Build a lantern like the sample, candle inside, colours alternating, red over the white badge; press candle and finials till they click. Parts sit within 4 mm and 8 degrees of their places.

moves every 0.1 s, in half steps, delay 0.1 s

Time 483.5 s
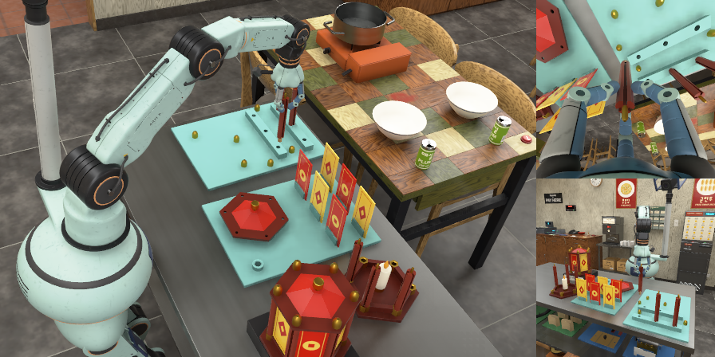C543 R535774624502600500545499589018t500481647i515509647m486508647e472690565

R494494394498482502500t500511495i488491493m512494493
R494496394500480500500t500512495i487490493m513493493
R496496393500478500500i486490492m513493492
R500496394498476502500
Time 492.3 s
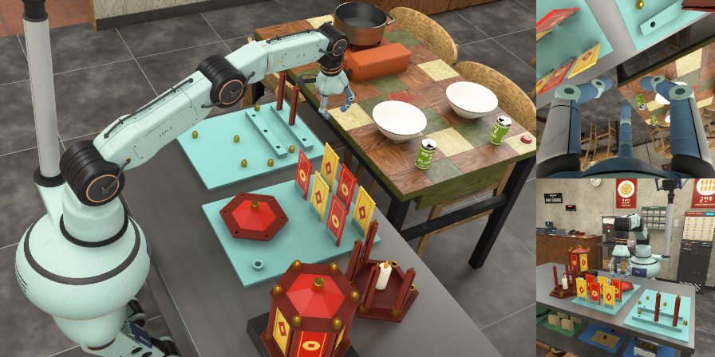C543 R570772626517598511550482585046t500469647i527516647m472516647e488714570

B500528499
B500532499
B501534499
B501536498
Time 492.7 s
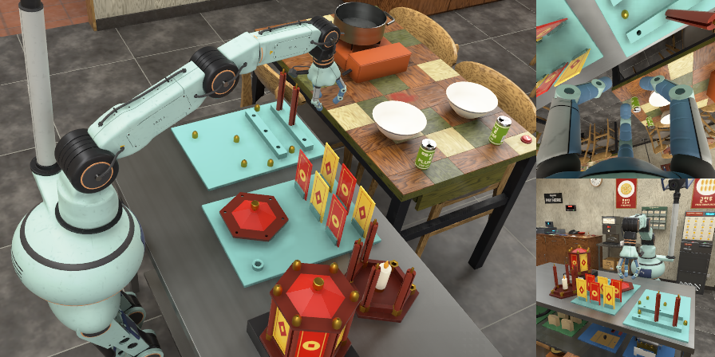C543 R565772637517598511550482585046t500469647i527516647m472516647e482714580

B501536498
B501537498
B501536499
B500535499
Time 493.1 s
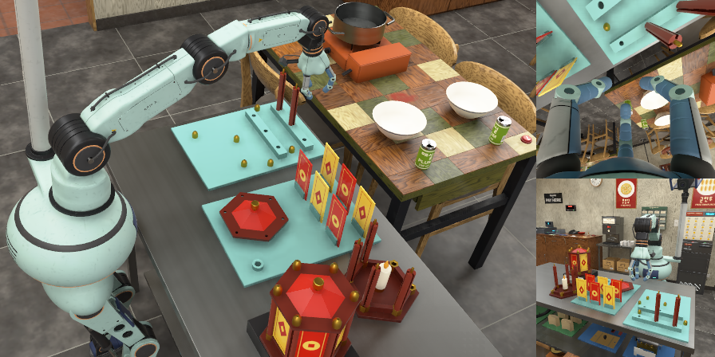C543 R558772650517598511551482584046t500469647i527516647m472516647e475714594

B500533498
B501531498
B501527499
B500524499
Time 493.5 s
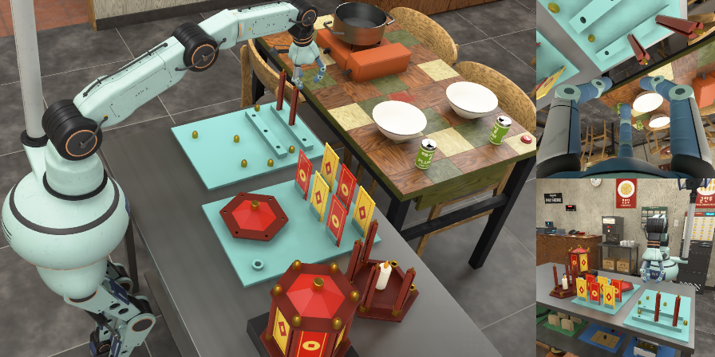C543 R551772663517598511551482584046t500469647i527516647m472516647e469714607

B500520499
B500516499
B500511500
B500506500
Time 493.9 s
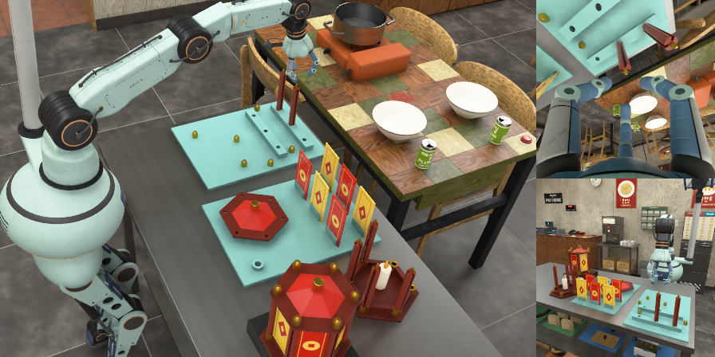C543 R547772671517598511551482584046t500469647i527516647m472516647e465714615

hold
hold
hold
hold
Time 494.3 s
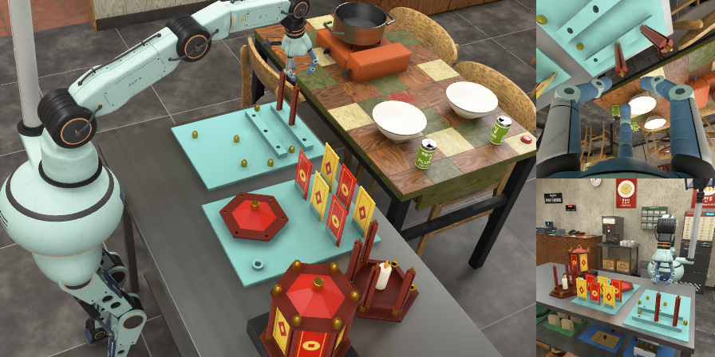C543 R547772672517598511551482584046t500469647i527516647m472516647e464714617

hold
R500520500
R502536500
R502526500
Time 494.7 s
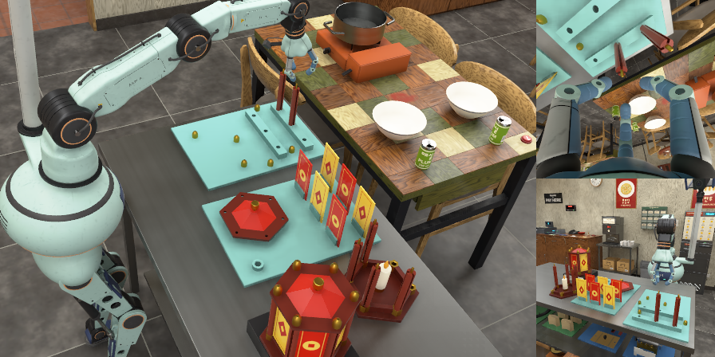C543 R547774672517598511551482584046t500469647i527516647m472516647e464714616

R500508500
hold
hold
R500534500t500506500i496497500m504498500
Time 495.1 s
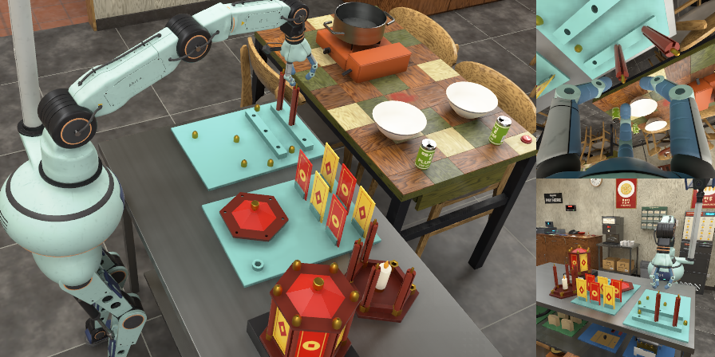C543 R547777672517598511551482584046t500469647i527516647m472516647e464714616

R500566500
R502574500t500506500i496497500m504498500
R502560500t500506500i495497500m504497500
R500544500t500506500i495498500m504497500
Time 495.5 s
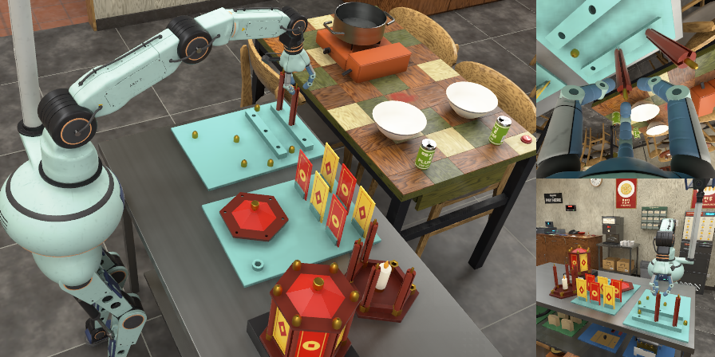C543 R547788672517598511551482584037t500475647i523513647m476514647e465716617

R500526500t500506500i495498500m504497500
R500512500t500506500i495497500m504498500
Rt500506500i495497500m504498500
Rt500506500i495497500m504498500
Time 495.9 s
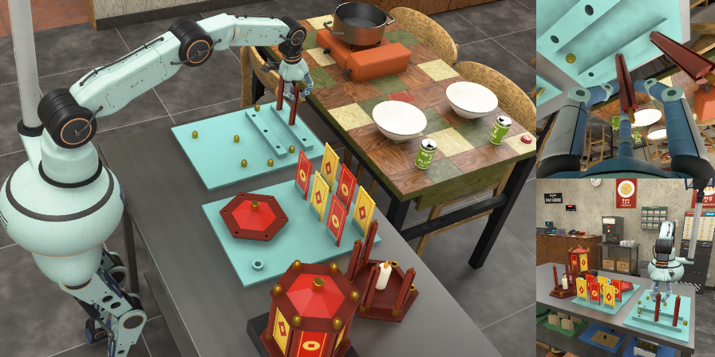C543 R547795672517598511551482584025t500482647i518511647m480511647e465718617

Rt500501500i499499500m505498500
Rt500504498i495497497m504498498
Rt500508495i490494494m509495495
Rt500511494i486492492m511493493
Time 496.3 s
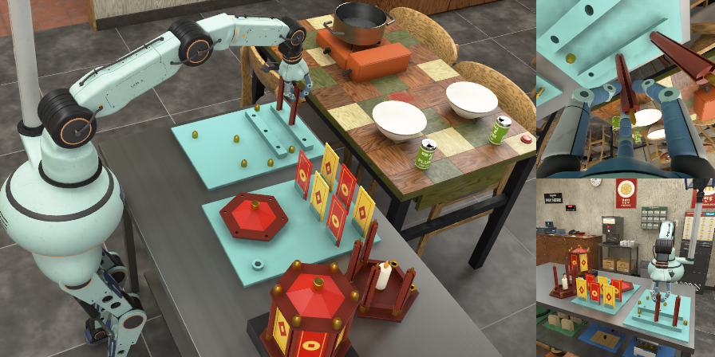C543 R547795672517598511551482584020t500485647i516509647m483510647e465718617

Rt500508496i489494495m509494495
R500496500i490494495
R500480500m509495496
R500460500
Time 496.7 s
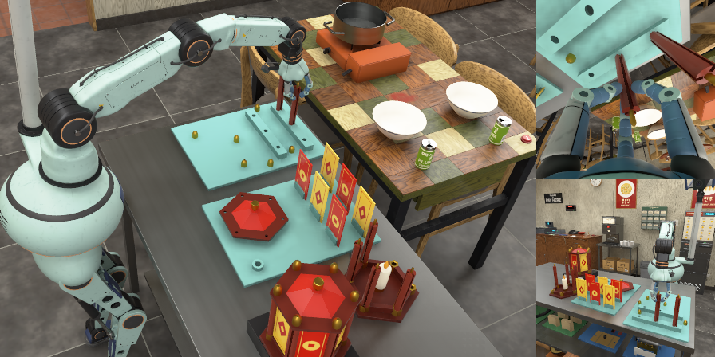C543 R547794672517598511551482584018t500486646i515509646m483510646e465718617

R501436496
R502418488
R509418467
R515428446500502500500
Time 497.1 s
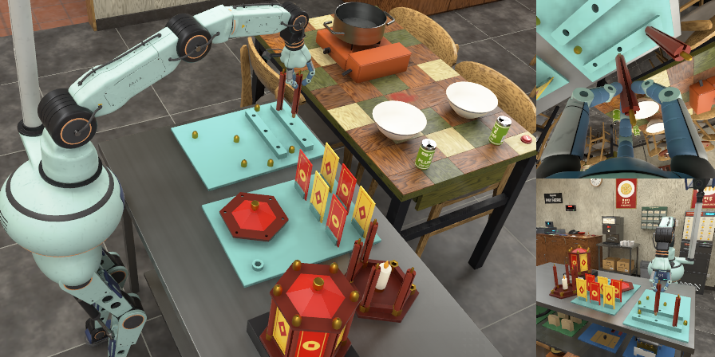C543 R548779670518598511551481584018t500486646i516509646m483510646e464713616

R519442426
R521450414500502500500
R522454410500504500500
R524454409498504502500
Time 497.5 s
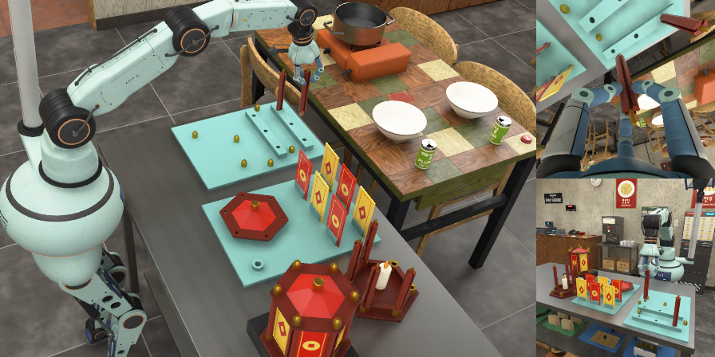C543 R552767653518598511552481583018t500486646i515509646m483510646e464703607

R524456409498504502500
R524456411500504500500
R521456412500504500500
R522458419
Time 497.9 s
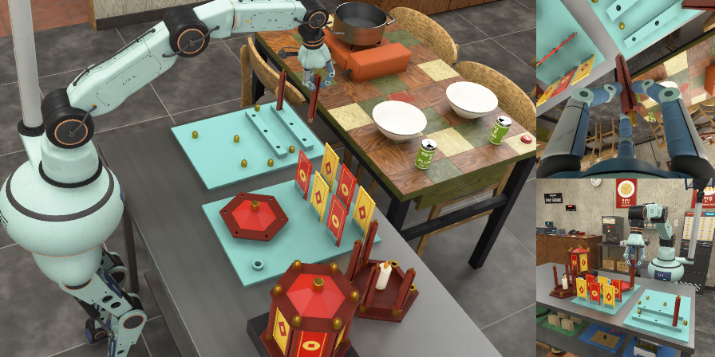C543 R557757634518598510555481581018t500486646i515509646m483510646e464698597

R516470438
R512482460
R506490481
hold
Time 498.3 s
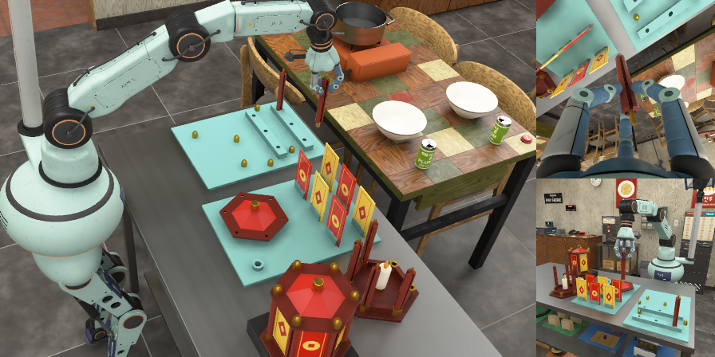C543 R561751621518598510556482581018t500486646i515509646m483510646e466697591

R500500500
R500500500
hold
B500498500
B500496500
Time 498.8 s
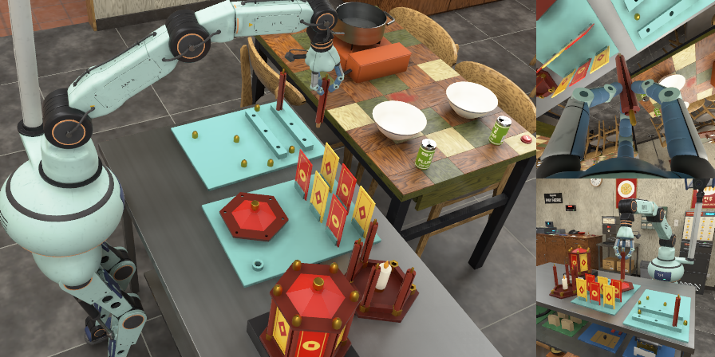C543 R561751621518598510556482581018t500486646i515509646m483510646e466697591

B500493500
B500490500
B500487500
B500484500
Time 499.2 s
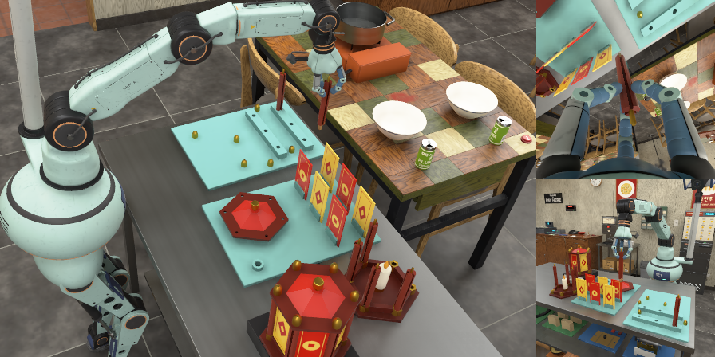C543 R562751618518598510556482581018t500486646i515509646m483510646e468697588

B500481501
B500479501
B500476500
B500474500
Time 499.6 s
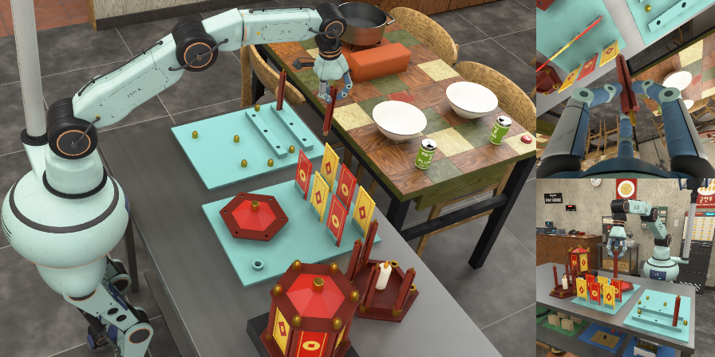C543 R566751611518598510555482581018t500486646i515509646m483510646e471697581

B500472501
B500471501
B500468500
B500467500
